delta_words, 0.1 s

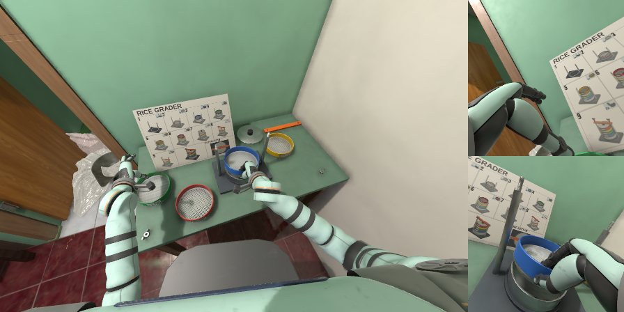R 31 551 338, -39 88 28, 12 -25 96, 0, tips 14 29 104, 18 42 106, 4 41 103. L -370 515 344, -3 76 64, 53 56 -64, 81, tips 13 10 103, 18 -89 104, 3 -90 105. Base. Head -5 49. Camera 671, 0 79 61, 100 -1 0

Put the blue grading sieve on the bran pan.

R down 2 tipaway 0t502515494i498490496m500497499 L near 1 tipaway 0t500500500i500500500m500500500 B500500500
